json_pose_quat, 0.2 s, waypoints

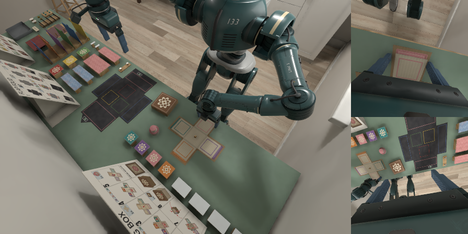R 499 -223 1219, 0 0 -100, 0 -100 0, 110. L 362 153 834, -6 0 -100, -2 100 0, 94. Base. Camera 753 365 1643, -32 -38 -87, -67 74 -8
{"right": {"position": [0.499, -0.223, 1.219], "rotation": [0.000, -1.000, 0.000, 0.000], "gripper": 0.110}, "left": {"position": [0.362, 0.153, 0.834], "rotation": [0.031, 0.009, -0.999, 0.000], "gripper": 0.094}, "base": [0.000, 0.000, 0.000]}

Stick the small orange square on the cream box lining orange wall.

{"right": {"position": [0.499, -0.224, 1.219]}, "left": {"position": [0.363, 0.153, 0.837], "rotation": [0.023, 0.018, -1.000, 0.004]}}
